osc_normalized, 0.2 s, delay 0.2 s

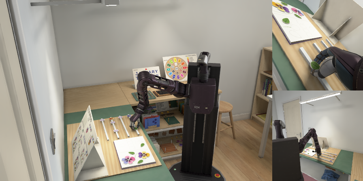R 216 -468 828, 5 3 -100, 77 -64 2, 23, tips 13 21 105, 20 57 105, 5 57 105, -8 34 55, -18 33 50. Base. Camera 1783 -24 1819, -89 -24 -39, -25 97 -3

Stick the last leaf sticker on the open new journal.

[0.000, 0.000, 0.000, 0.000, 0.000, 0.000, 0.82, -0.001, 0.012, 0.001, -0.005, -0.008, 0.001, 0.000, -0.009, 0.000, 0.000, 0.000, 0.000, -0.001, 0.000, -0.011, 0.000, 0.000, 0.000]
